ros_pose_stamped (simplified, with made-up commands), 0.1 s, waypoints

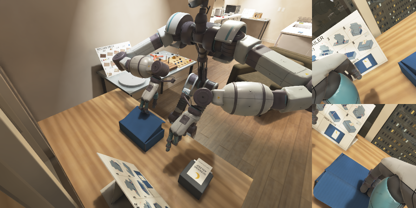R 532 8 155, -8 0 -100, 100 2 -8, 41, tips 21 28 153, 30 89 155, 6 89 154. L 609 280 156, 0 0 -100, -100 -1 0, 78, tips 21 9 153, 21 -125 154, 9 -55 93. Base. Camera 1031 522 751, -58 -54 -62, -70 71 4
right_pose: {position: {x: 0.5324, y: 0.0080, z: 0.1549}, orientation: {x: -0.701, y: -0.712, z: 0.028, w: 0.029}}
right_gripper: {position: 0.0406}
right_thumb: {thumb_x: 0.0215, thumb_y: 0.0279, thumb_z: 0.1533}
right_index: {index_x: 0.0299, index_y: 0.0889, index_z: 0.1547}
right_middle: {middle_x: 0.0058, middle_y: 0.0889, middle_z: 0.1545}
left_pose: {position: {x: 0.6092, y: 0.2804, z: 0.1564}, orientation: {x: -0.712, y: 0.702, z: -0.001, w: 0.000}}
left_gripper: {position: 0.0780}
left_thumb: {thumb_x: 0.0214, thumb_y: 0.0088, thumb_z: 0.1533}
left_index: {index_x: 0.0212, index_y: -0.1247, index_z: 0.1543}
left_middle: {middle_x: 0.0088, middle_y: -0.0546, middle_z: 0.0926}
base: {forward: 0.0000, left: 0.0000, turn_left: 0.000}

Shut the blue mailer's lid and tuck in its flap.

right_pose: {position: {x: 0.5228, y: 0.0076, z: 0.1814}, orientation: {x: -0.700, y: -0.713, z: 0.029, w: 0.027}}
right_gripper: {position: 0.0408}
right_thumb: {thumb_x: 0.0216, thumb_y: 0.0277, thumb_z: 0.1533}
right_index: {index_x: 0.0299, index_y: 0.0887, index_z: 0.1544}
right_middle: {middle_x: 0.0059, middle_y: 0.0871, middle_z: 0.1543}
left_pose: {position: {x: 0.6087, y: 0.2803, z: 0.1561}, orientation: {x: -0.712, y: 0.702, z: -0.001, w: 0.001}}
left_gripper: {position: 0.0785}
left_thumb: {thumb_x: 0.0213, thumb_y: 0.0091, thumb_z: 0.1536}
left_index: {index_x: 0.0212, index_y: -0.1248, index_z: 0.1545}
left_middle: {middle_x: 0.0088, middle_y: -0.0546, middle_z: 0.0927}
base: {forward: -0.0007, left: 0.0000, turn_left: 0.000}
